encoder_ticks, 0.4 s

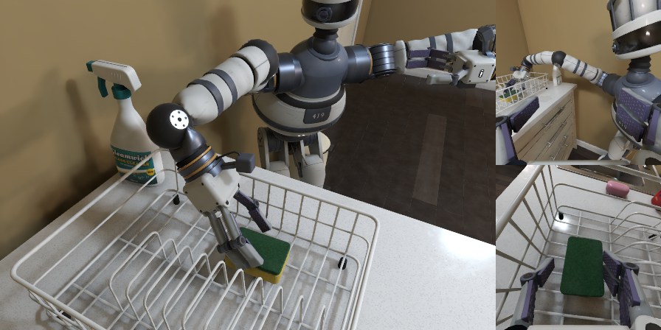R joints 144 7 -59 56 84 -89 68, 581 -375 60, 47 45 -76, 80 -57 16, 80. L joints 147 60 67 102 13 -72 94, 325 95 204, -35 -93 -7, -93 36 -3, 120. Torso joints 385. Camera 914 -495 496, -75 24 -62, 29 96 1
3683,2130,1376,2685,3008,1041,2823,80,3718,2730,2807,3214,2192,1234,3117,120,385

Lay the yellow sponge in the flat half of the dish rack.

3704,2139,1368,2665,2993,1021,2844,80,3718,2731,2807,3215,2192,1234,3117,120,385
